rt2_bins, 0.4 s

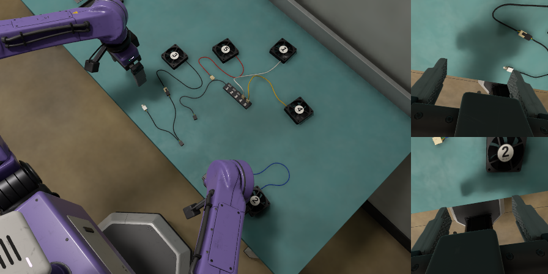R 413 -96 82, 0 0 -100, 0 -100 0, 94. L 464 332 96, 0 0 -100, 0 -100 0, 94. Camera 299 -161 921, 21 24 -95, 73 -68 -1

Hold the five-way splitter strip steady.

0 142 137 121 129 114 142 0 137 116 124 117 126 108 43
